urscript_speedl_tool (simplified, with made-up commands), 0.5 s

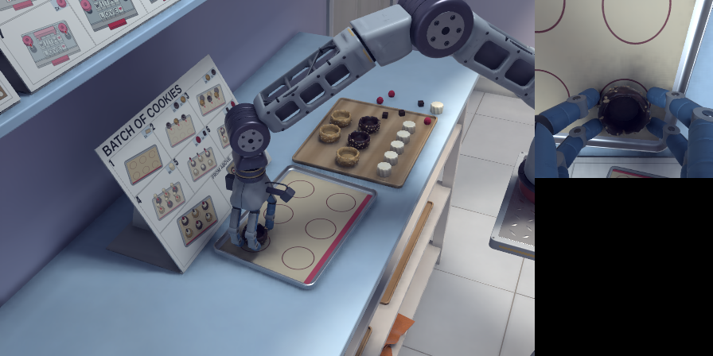R -65 853 947, 0 100 0, -39 0 -92, 48, tips 19 -32 146, 18 32 146, -18 33 146, -18 -32 146. Camera 1743, -3 60 80, 100 5 0

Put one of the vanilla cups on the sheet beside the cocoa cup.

speedl(in_tool([0.001, -0.023, -0.098, 0.00, 0.00, 0.00]), a=5)
rq_move(138)
set_thumb([0.000, 0.000, 0.000])
set_index([0.000, 0.000, 0.000])
set_middle([0.000, 0.000, 0.000])
set_ring([0.000, 0.000, 0.000])
